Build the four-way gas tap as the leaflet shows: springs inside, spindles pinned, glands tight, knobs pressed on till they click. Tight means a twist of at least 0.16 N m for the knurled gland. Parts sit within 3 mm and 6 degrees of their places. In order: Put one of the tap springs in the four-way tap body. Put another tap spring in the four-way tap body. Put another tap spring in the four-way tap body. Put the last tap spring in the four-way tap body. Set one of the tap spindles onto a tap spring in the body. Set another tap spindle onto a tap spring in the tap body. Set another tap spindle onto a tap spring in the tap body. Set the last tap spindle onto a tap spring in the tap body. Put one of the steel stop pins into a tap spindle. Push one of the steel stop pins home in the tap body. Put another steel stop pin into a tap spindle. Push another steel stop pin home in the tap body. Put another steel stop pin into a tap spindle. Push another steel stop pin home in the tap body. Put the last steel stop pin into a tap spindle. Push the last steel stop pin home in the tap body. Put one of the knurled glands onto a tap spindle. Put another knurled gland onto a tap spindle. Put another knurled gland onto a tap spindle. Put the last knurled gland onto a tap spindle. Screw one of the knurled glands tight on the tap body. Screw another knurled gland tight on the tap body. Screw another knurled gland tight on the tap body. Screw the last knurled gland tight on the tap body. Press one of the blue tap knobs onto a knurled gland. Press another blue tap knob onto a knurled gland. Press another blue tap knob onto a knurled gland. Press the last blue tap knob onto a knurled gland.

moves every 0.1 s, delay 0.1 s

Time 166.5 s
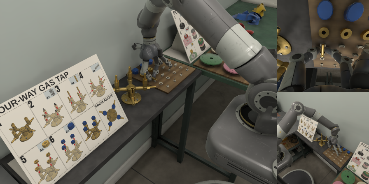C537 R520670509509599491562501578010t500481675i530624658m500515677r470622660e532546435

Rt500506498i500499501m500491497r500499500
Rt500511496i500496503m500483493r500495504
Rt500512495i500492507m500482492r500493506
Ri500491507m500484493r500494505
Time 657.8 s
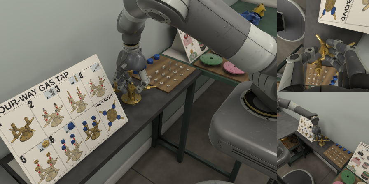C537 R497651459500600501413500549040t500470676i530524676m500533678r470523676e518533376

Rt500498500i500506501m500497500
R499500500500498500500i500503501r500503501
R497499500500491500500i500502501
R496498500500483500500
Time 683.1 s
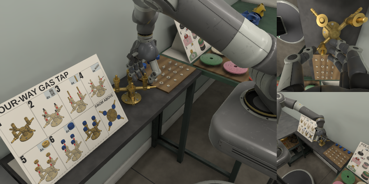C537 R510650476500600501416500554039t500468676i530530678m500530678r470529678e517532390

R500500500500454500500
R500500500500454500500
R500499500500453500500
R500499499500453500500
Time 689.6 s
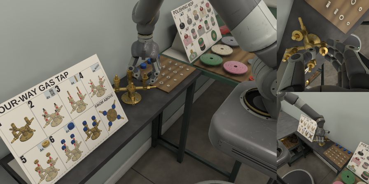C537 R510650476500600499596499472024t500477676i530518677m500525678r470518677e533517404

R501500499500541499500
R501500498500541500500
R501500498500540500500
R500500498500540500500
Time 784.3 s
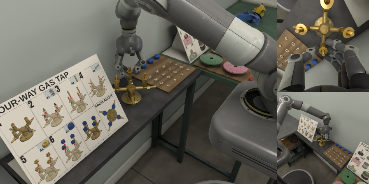C537 R494650490499600500400499504024t500476675i530517676m500524678r470517677e514539403

R499500500500540500500
R499500501500539500500
R499500501500532500500
R499500501500522500500
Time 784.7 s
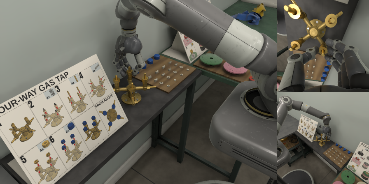C537 R494651490500600501420499560024t500476676i530517676m500524678r470517677e513541402

R499500501500512500500
hold
hold
Rt500506498m500493498r500499500
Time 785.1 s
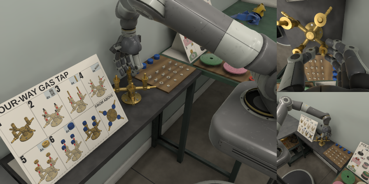C537 R493651490500600501430500572025t500475676i530517676m500524678r470517677e512541402

Rt500502499m500498499r500499500
Rt500499500i500501500m500501500r500501500
Rt500498500i500503500m500502500r500503500
Rt500497500i500504500m500504500r500505500
Rt500496500i500505500m500505500r500505500
Rt500493500i500509501m500505500r500509501
Ri500509501r500508501
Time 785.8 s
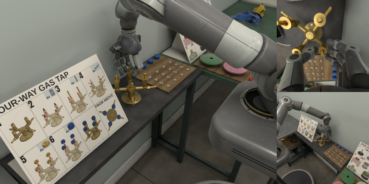C537 R493651490500600501430499572033t500472676i530521676m500528678r470522677e512541402

Rt500497500r500507501
Ri500504501
R501500500500499500500
R500500500500493500500
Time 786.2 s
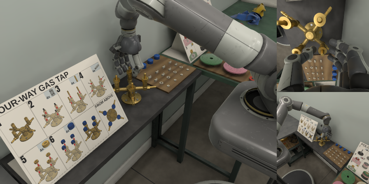C537 R493651490500600501430499571039t500467676i530529678m500530678r470529678e512541402

R500500500500484500500
R500500500500471500500i500501500
R500500500500460500500
R500499500500456500500
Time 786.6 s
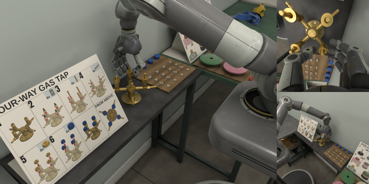C537 R493651490500600501410500543039t500467676i530530678m500530678r470529678e513540403

R500500500500455500500
R500500500500455501500
R501500500500455501500
R501500499501455500500
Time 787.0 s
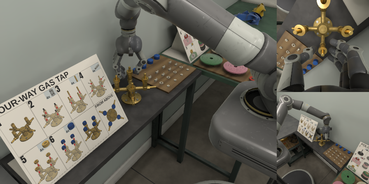C537 R493651490499600500403499475039t500467676i530530678m500530678r470529678e515537405

R500500499501455500500
R500500499500455500500
R501499500500455500500
R500499500500455500500
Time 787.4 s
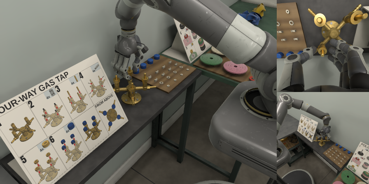C537 R493651489499600500443499418039t500467676i530530678m500530678r470529678e517535406

R500500500500455500500
R500500500500455500500
R501500500500455500500
R501500500501455501500
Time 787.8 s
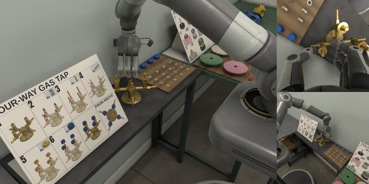C537 R494651489499600499510499400039t500467676i530530678m500530678r470529678e520532408

R500500500500455501500
R500499500500455500500
R500500500500455500500
R500500500500456500500
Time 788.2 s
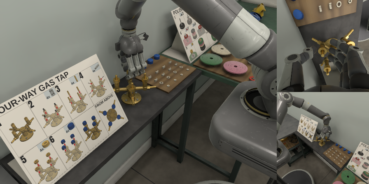C537 R494651489500600498572499431039t500467676i530530678m500530678r470529678e523529411

R500500501500455500500
R501500501500455501500
R500499500500458501500
R500499500501469500500
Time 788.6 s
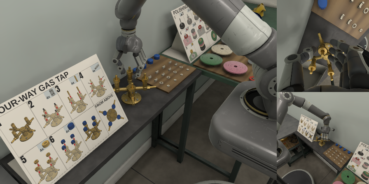C537 R494651490500600498600500493039t500467676i530530678m500530678r470529678e526526415

R500500499500481500500
R500500500500492500500
hold
hold
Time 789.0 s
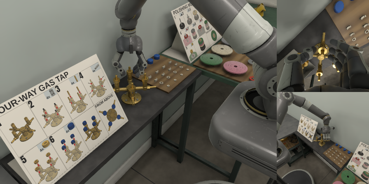C537 R494651490501600499598499518039t500467676i530530678m500530678r470529678e527526415

Rt500504500i500496500m500495500r500497501
Rt500511500i500489500m500489500r500490501
Rt500503499i500499500m500498499r500499500
Rt500503500i500498500m500497500r500497500
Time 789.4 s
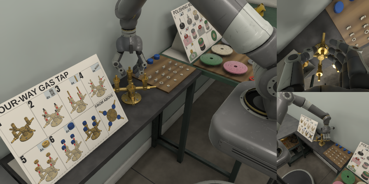C537 R494651490501600499598499518028t500472676i530525678m500524678r470525679e527526415

Rt500501500i500499500m500499500r500498500
Rt500506499i500496499m500496499r500495499
Rt500509498i500494499m500494499r500494499
Rt500511496m500494498r500495498
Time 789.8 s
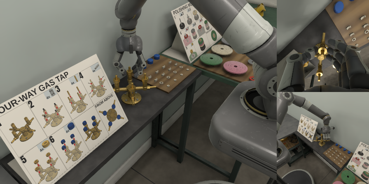C537 R494651490501600499598499518025t500474676i530522677m500523678r470521678e527526415

R501500500t500509497i500496499
Rt500509497i500497499m500493498r500497499
hold
hold
R501500500500508500500
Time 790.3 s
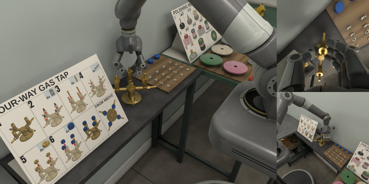C537 R493651490501600499598499518024t500476675i530518676m500523678r470517676e527526415

R501500500500519500500
R502499500500529500500
R502500500500537500500
R501500500500541500500
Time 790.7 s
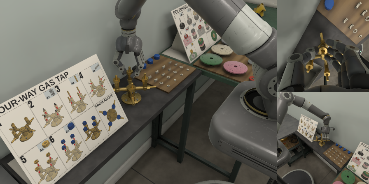C537 R494651490500600499597500476024t500475675i530518676m500523678r470517676e525527413

R501500499499541500500
R501500499499541500500
R501500499500541500500
R501500499500541500500
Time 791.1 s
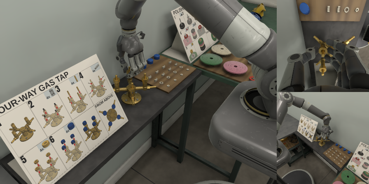C537 R493651490499600499564500423024t500476675i530518676m500523678r470517676e522530410

R501500499500541500500
R501500499500541499500
R500500499499541499500
R500500499499540500500
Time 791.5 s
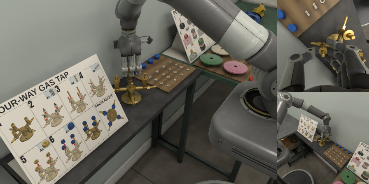C537 R493651490499600499505499400024t500476675i530518676m500523678r470517676e519533408

R500500499500540500500
R500500499500541500500
R500500499500540500500m500492498
R500500499500540500500
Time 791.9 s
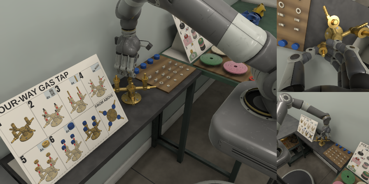C537 R493651490498600500445499416024t500476675i530518676m500523678r470517676e517535406

R499500499500540500500
R499500500500540500500
R499500500499540500500
R499500500499541500500
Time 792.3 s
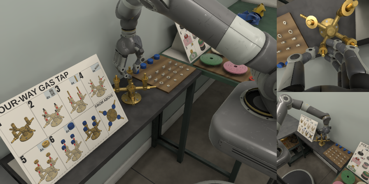C537 R493651490499600500407499465024t500476675i530518676m500523678r470517676e515538404

R499500500500541500500
R499500500500540500500
R499500500500540500500
R499500501500541500500
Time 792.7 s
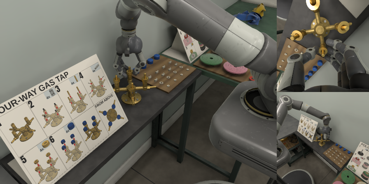C537 R493651490499600501404499527024t500476675i530518676m500523678r470517676e513540402

R500500501500539500500
R500500501500531500500
R500500501500523500500
R500500501500512500500
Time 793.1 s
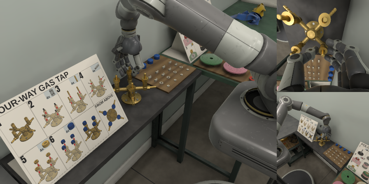C537 R493651490500600501428499569024t500476675i530518676m500523678r470517676e513541402

hold
R500500501500500500500
hold
Rt500506498m500494498
Rt500502499m500498499
Rt500499500i500501500m500501500r500501500
Rt500498500i500502500m500502500r500502500
Rt500497500i500504500m500503500r500504500
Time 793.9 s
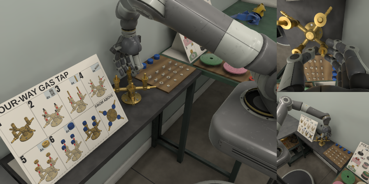C537 R493651490500600501430499571027t500474676i530518676m500525678r470517676e512541402

Rt500496500i500505500m500505500r500505500
Rt500493500i500508501m500505500r500510501
Rt500495500i500508501r500509501
Rt500497500r500507501
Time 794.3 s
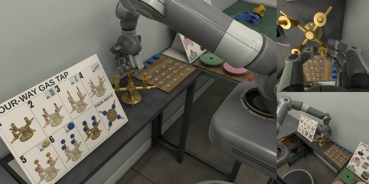C537 R493651490500600501430499571038t500468676i530526677m500529678r470526677e512541402

Ri500504501r500504501
R500500500500499500500
R500500500500493500500
R500500500500484500500
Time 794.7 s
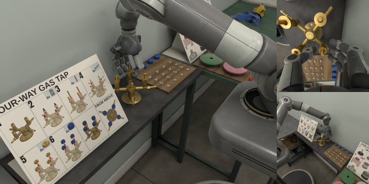C537 R493651490500600501427499568039t500468676i530529678m500530678r470529678e513541402

R500499500500471500500
R500499500500460500500
R500500500500456500500
R500500499500455500500
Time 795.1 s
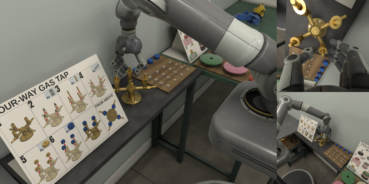C537 R493651490499600501402499518039t500468676i530529678m500530678r470529678e514539403

R500500500500455500500e502497501
R501500500500455500500
R500500499500455500500
R500500499500455500500
